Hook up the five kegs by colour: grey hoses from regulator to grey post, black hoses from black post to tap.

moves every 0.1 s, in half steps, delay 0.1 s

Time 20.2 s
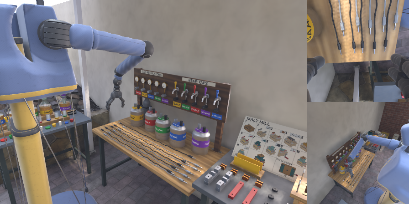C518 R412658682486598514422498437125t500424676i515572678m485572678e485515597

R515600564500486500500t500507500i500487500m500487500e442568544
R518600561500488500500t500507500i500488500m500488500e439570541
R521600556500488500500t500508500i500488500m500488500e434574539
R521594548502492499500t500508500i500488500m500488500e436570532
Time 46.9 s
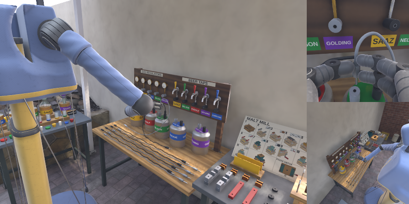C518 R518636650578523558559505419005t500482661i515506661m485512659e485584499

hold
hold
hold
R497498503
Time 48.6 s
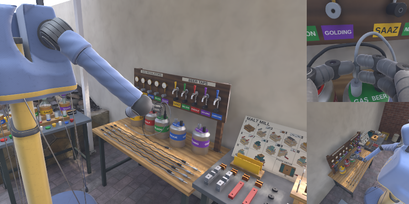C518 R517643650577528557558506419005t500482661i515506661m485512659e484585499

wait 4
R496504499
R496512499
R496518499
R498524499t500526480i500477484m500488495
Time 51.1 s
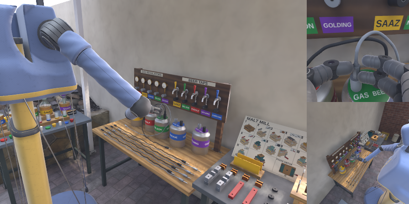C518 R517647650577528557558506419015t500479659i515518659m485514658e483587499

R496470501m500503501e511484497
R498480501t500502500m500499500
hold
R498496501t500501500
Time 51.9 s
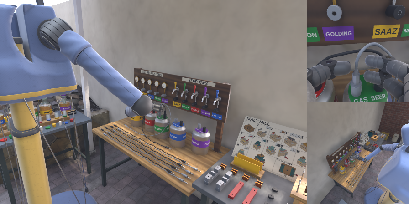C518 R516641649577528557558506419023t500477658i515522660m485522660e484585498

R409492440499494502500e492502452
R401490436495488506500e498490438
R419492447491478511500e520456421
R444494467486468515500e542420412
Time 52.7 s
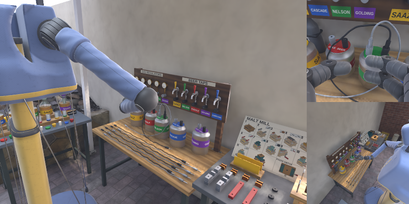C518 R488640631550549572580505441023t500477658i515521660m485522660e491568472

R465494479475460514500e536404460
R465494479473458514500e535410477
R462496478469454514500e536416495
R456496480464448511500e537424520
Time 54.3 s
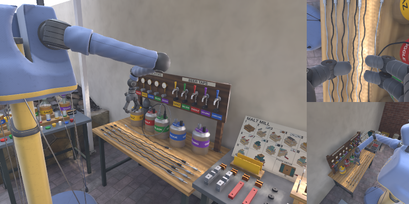C518 R454650635498600505567498575023t500477658i515521660m485522660e509531539

R461522543485444471500e448488645
R458524542490442474500e450456638
R460522541495438476500e451444623
R464522540499436484500e460470583
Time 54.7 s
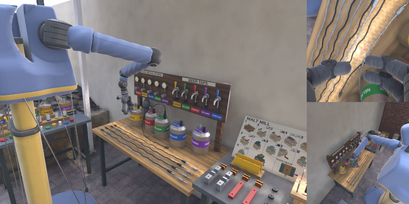C518 R446656645518598499527496596023t500477658i515521660m485522660e499526572

R465522538501436489500e473492548
R467522535501436496500e486514517
R465522536502436499500e495526497
R467524535502436501500e498518494
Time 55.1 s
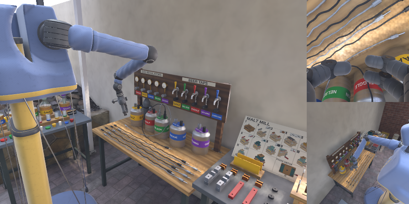C518 R439661654522597509477496597023t500477658i515521660m485522660e492522585

R468522539502436501500e498504501
R466522539501436502500e499500502
R466522539501436504500e499500502
R466522539501434504500e498494507
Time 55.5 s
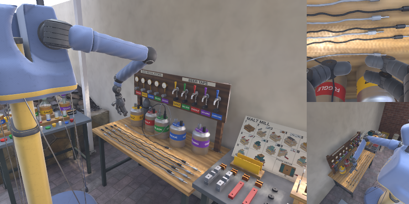C518 R432667662514597519434495575023t500477658i515521660m485522660e491524587

R468520539501434504500e495494510
R470520538501434504500e490494516
R468522539501436504500e484494524
R468524539501436504500e482506522
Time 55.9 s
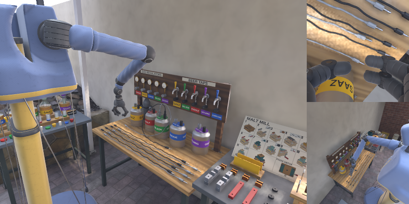C518 R425672671501597522406493533023t500477658i515521660m485522660e488522591

R468522541501436502500e479518521
R468522539499434502500e478534517
R468522539499436502500e475542516
R468522539499436502500e468540524
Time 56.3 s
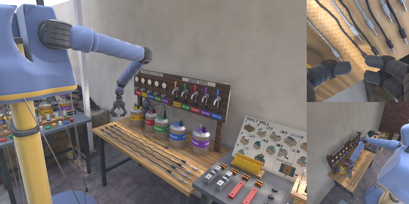C518 R418678680488598519402491484023t500477658i515521660m485522660e483526596

R468524539500436500500e456526540
R467538541500436500500e443538546
R468558539498440501500e430548550
R478572523498458501500
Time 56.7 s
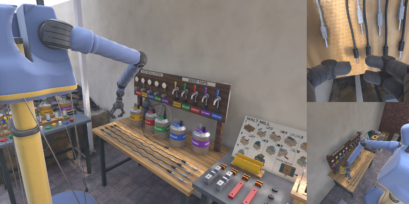C518 R411686688479597510421489439023t500477658i515521660m485522660e473533604

R489572512500480500500
R498546501
hold
hold
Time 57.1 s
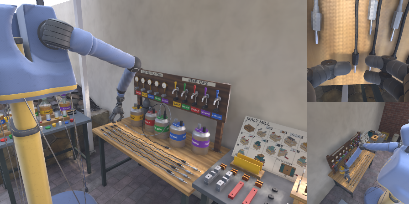C518 R409699691478597506431488429023t500477658i515521660m485522660e463543610

R498498499
R498502501
R499522502501500498500e491536490
R499544502e483558484
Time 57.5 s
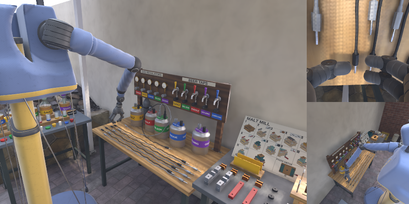C518 R409699691478597506431489429023t500477658i515521660m485522660e463543610

R498550501e475550493
R498542501502500499500
R498526499
hold
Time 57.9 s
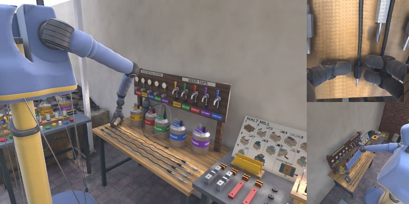C518 R409710691478597507431490429022t500477658i515521660m485521660e458553608

hold
hold
Ri500499500m500499500
Rt500504500i500495500m500495500
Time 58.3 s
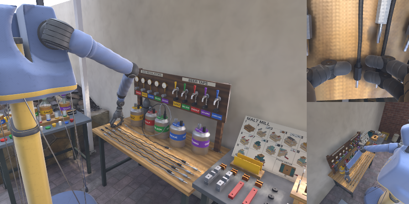C518 R409710691478597507431490429022t500477658i515521660m485521660e458554608

hold
Rt500504500i500495500m500495500
Rt500504500i500495500m500496500
Ri500495500m500496500
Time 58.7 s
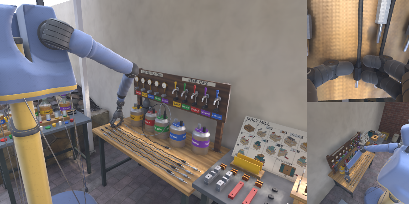C518 R409710691478597507431490429014t500481658i515517660m485516660e458554608

Rt500503500i500495500m500496500
R498500501t500498500i500495500m500501500
Rt500498500i500495500
Ri500495500
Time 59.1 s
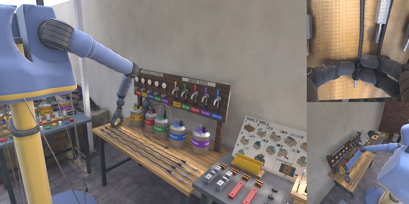C518 R409710691478597507431490429010t500482659i515513660m485514660e458554608

Ri500495500
R498500501i500494500
hold
Ri500494500
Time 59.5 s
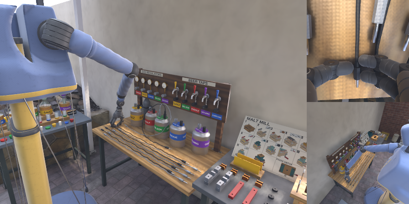C518 R408710691478597507431490429010t500481659i515510661m485515659e458554608

Ri500494500
Rt500502499i500499499
Rt500512494i500492495m500493497
Rt500520488i500486490m500486493
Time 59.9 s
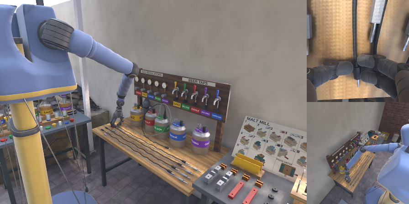C518 R409709691478597507431490429009t500481659i515508661m485515659e458553608

Rt500524485i500480487m500481490
Rt500523485
hold
Rt500523484i500479487m500480489
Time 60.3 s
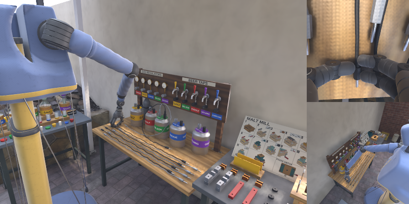C518 R409709691478597507431490429006t500484659i515508660m485515660e458554608

hold
hold
R498468501
R499428498499502498500
R507398489499516498500t500522485i500480488m500481490
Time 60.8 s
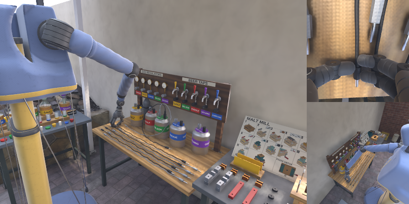C518 R408707691478597507431490429006t500484659i515508661m485514660e460552608

R513390475500530500500t500524483i500479486m500480488e573444459
R524408461502544499500e578456441
R532426453502554499500t500525483i500478486m500479488
R534440448500558500500
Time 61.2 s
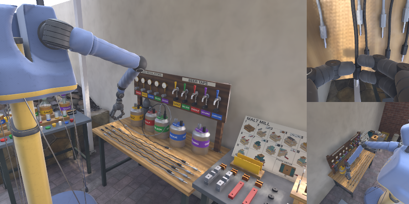C518 R412686686482598513417492445005t500484659i515507661m485514661e476540599

R535442450500560500500
R533444450500562500500
R531444451498560501500e541490442
R531442451498560499500e537484449
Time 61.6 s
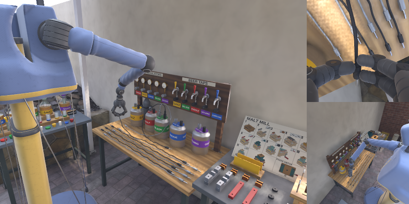C518 R421673675490597520401492487005t500484660i515507661m485514661e489538582

R533442450499560498500e532486453
R533442450499560498500e529486456
R533442450498560499500e523482466
R534442452498560499500e520480471
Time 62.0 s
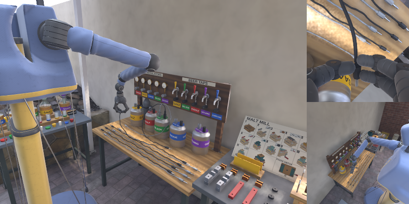C518 R429660664500597523406493532005t500484660i515507661m485514661e497534571

R532442453499560498500e516476478
R532442453498560499500
R530442453498560499500e513448500
R534442454497560497500e513404521
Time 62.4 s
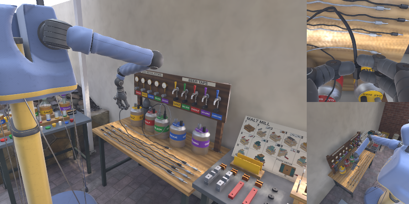C518 R437648653511597520430493571005t500484660i515507661m485514661e501529565

R534444454496560499500e512402517
R536446454496560499500e511448495
R540450452496560499500e513474479
R547462455496560499500e515476475
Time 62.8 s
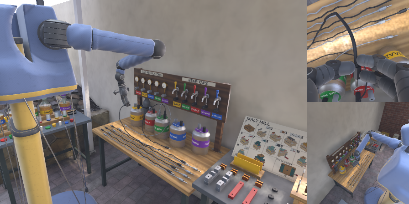C518 R445635643519597512469494595005t500484660i515507661m485514661e504513566

R556470456496562501500
R565484458498560507500
R573492459500556515500i500479486
R575496457503550522500t500522485i500482488m500482489
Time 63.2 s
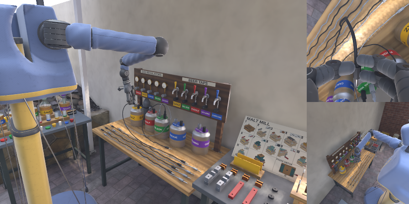C518 R458629633520598502515495599005t500484660i515507661m485514661e508509556

R571496458507544529500t500524483i500480487m500480488
R570498460512540532500t500526481i500478485m500479486e525516348
R568498461516538531500e517514347
R566496461520536532500e506520346
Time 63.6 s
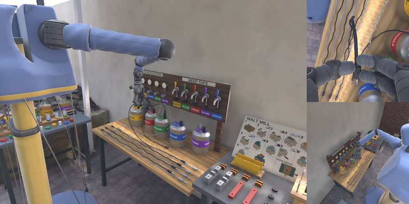C518 R474629624499600502549498587005t500484660i515507661m485514661e515511527

R566498461524536532500e496526334
R569498458526536532500e486526335
R570500456530538531500e475530340
R570498456533538528500e466528345
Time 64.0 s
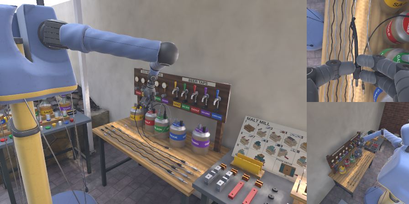C518 R489629615479595521572501569005t500484660i515507661m485514661e515516493

R570500454537540524500e456528346
R570500454539540524500e451522358
R572500453542540521500
R572502453544540516500
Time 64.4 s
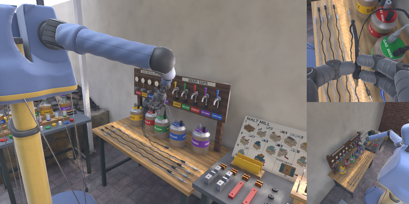C518 R505629606472581551589503545005t500484660i515507661m485514661e506521462

R569502452546542513500
R568502455547542511500
R566502457546540507500
R571504464545538503500e465534458
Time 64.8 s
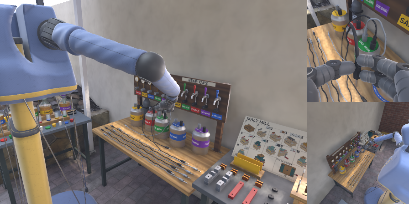C518 R522629596484557581599504516005t500484660i515507661m485514661e494525439

R585510485546538499500e479552492
R599514510541536496500e491578526
R594518541528526496500e506580555
R583520561516514497500e517570572
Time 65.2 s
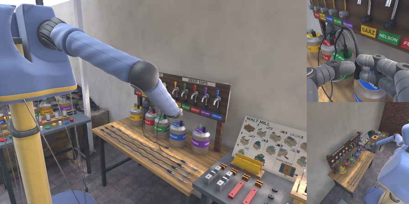C518 R542630593508530595600504491005t500484660i515507661m485514661e490535436

R563514563e519554570
R542508550501504498500e514538554
R517502528e508522533
R501498510e503512516
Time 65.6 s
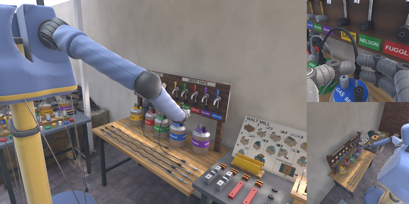C518 R558634604513523596599504485005t500484660i515507661m485514661e493545448

Rt500524483i500479487m500480488e500508506
Rt500521486i500482489m500482490
Rt500520487i500483490m500484491
hold
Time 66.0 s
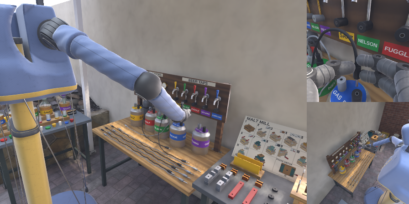C518 R559634605514523596599503485005t500484660i515507661m485514661e493546449

R497498503
R497498503
R496496501502500499500
hold
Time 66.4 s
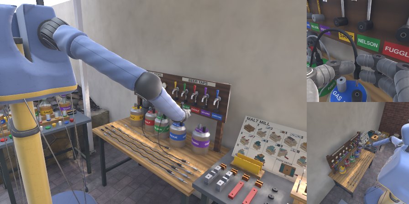C518 R559635606514523596599503485005t500484660i515507662m485514661e493546450

R498496501
hold
hold
hold
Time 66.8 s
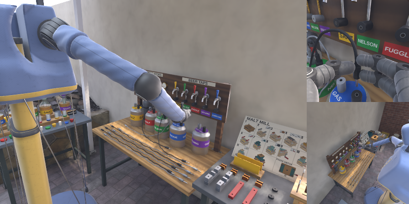C518 R559635606514523596599503485005t500484660i515507662m485514661e493547450

R497510497
R498522494
R499522496
R499514498
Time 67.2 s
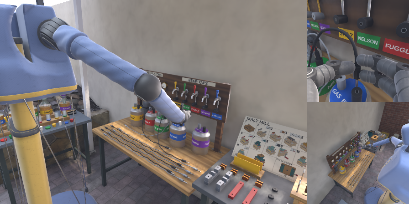C518 R559637605514523596599503485005t500484660i515507662m485514661e493548451

R496510501
R496510501
R496510501
R498508499
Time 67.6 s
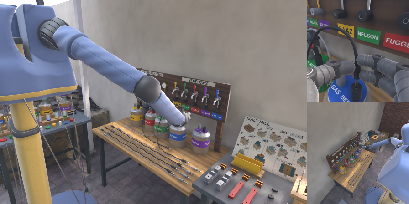C518 R559641605514523596599503485005t500484660i515507662m485514661e492550452

Rt500521486i500482489m500483490
Rt500523484i500480487m500481489
Rt500521486i500483489m500483490
Rt500520486m500484490
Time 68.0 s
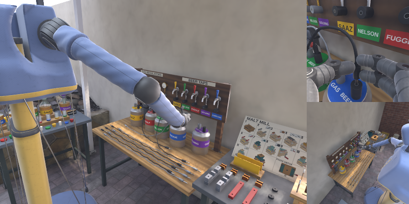C518 R559643605514523596599503485005t500484661i515507662m485514661e492551453

R496496501
hold
hold
R496496499t500523484i500481487m500482489
Rt500525483i500479486m500480488
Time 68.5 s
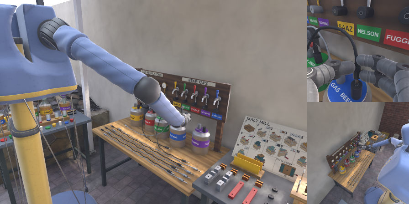C518 R559643605514523596599503485005t500483660i515507662m485514661e492551453

Rt500526481i500478485m500478487
Rm500478486
Rt500526480
R498500501
R498508499e502508512
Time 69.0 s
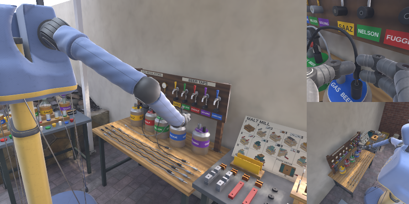C518 R559643605514523596599503485005t500484661i515507662m485514661e492551452

R496514499e502512514
R496522499t500525482i500479486m500480487e498518515
R496530499t500526480i500478484m500478486e496522516
R496526499
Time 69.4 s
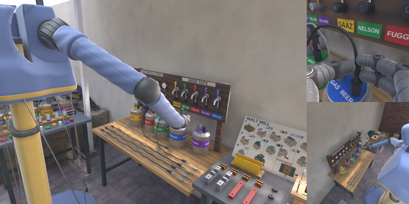C518 R559645605514522596599503485004t500484661i515507662m485514661e492553454

R495530497i500478485
R496526499
R496518499
hold
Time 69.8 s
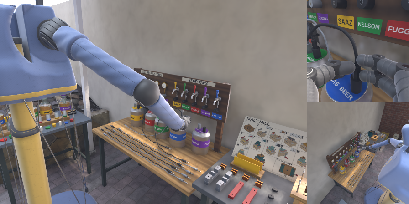C518 R559648605514522597599503485005t500483661i515507662m485513661e492555456

R496512499
R496506499
R496502499
hold
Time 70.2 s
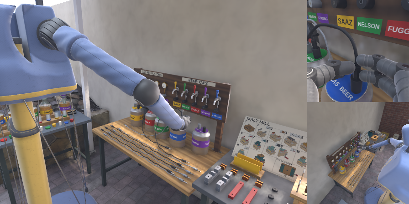C518 R559648605514522596599504485005t500484661i515507662m485513661e492555456

R496502499500500500500
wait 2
R496500499t500524483i500481487m500481488
R496498499t500513491i500494493m500491494
R496496499t500498498i500509498m500503498
R496492499t500493500i500515499m500508499
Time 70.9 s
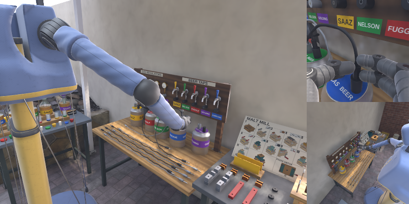C518 R559648605514522596599504485005t500484660i515508661m485514661e492555455

R496482499t500492500i500515499m500509499
R496472501t500493499i500510500m500507500
R496468501t500498499i500503500m500503500
R498470501
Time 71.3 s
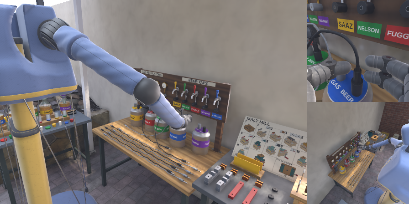C518 R559645605514522596599504485024t500476659i515522660m485522660e492553453

R498480501t500501500m500499500
R498490501
hold
hold
R491494463e497486482
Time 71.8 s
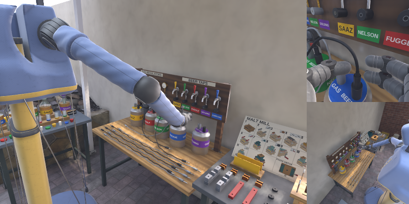C518 R559642605514523596599504485023t500477659i515522660m485521660e492551452

R485492423496498499500
R487486395484490501500
R493480387473482502500
R501474393465478502500
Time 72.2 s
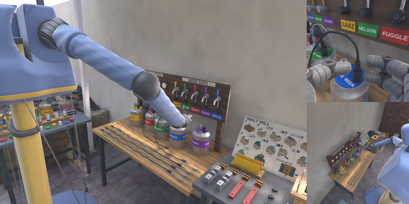C518 R557641591512528595599503487023t500477659i515522660m485521660e491542442

R504474409461476503500
R505476419461476501500
R507480420458474498500e509450495
R509484418455472497500e510468505
